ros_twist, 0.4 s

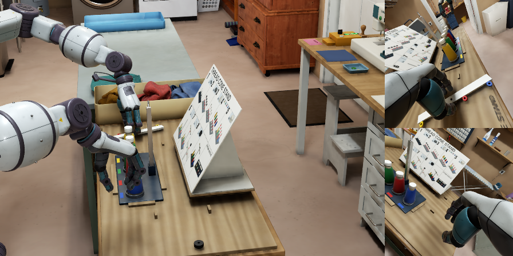R 567 -329 181, 0 0 -100, 98 22 0, 33, tips 21 31 153, 33 84 154, 9 85 154. L 625 321 49, 1 0 -100, -34 94 -1, 34, tips 21 -31 153, 34 -85 155, 9 -85 155. Base. Camera 563 -1747 971, 13 90 -41, 99 -15 -2

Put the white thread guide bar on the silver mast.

right_twist: {linear: {x: 0.000, y: 0.000, z: 0.000}, angular: {x: 0.00, y: 0.00, z: 0.00}}
right_gripper: {position: 0.033}
right_thumb: {thumb_x: 0.000, thumb_y: 0.000, thumb_z: 0.000}
right_index: {index_x: 0.000, index_y: 0.000, index_z: 0.000}
right_middle: {middle_x: 0.000, middle_y: 0.000, middle_z: 0.000}
left_twist: {linear: {x: 0.000, y: 0.001, z: -0.040}, angular: {x: 0.00, y: 0.00, z: 0.00}}
left_gripper: {position: 0.034}
left_thumb: {thumb_x: 0.000, thumb_y: 0.000, thumb_z: 0.000}
left_index: {index_x: 0.000, index_y: 0.000, index_z: 0.000}
left_middle: {middle_x: 0.000, middle_y: 0.000, middle_z: 0.000}
cmd_vel: {linear: {x: 0.000, y: 0.000}, angular: {z: 0.000}}
